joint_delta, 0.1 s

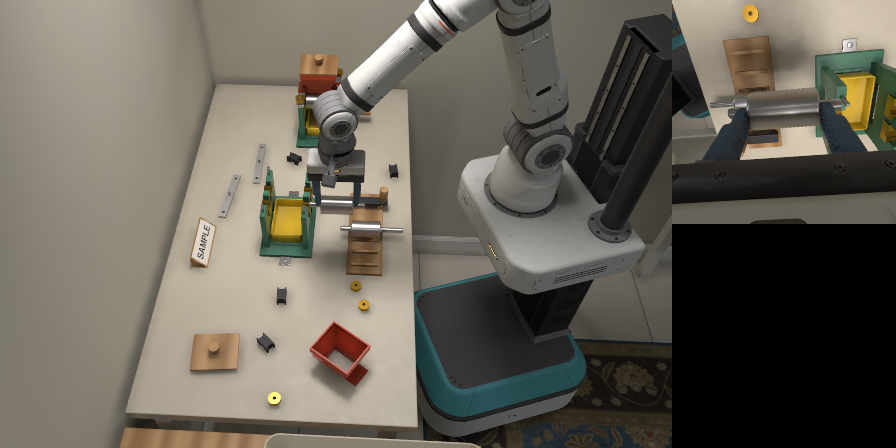R joints 1 15 118 -1 48 -72, 488 -24 185, -1 0 -100, 95 -32 -1, 68. Torso joints 482. Base. Camera 711 798 1142, -16 -61 -77, -96 26 -1

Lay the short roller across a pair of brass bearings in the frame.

R544538401499557456490 B500500500
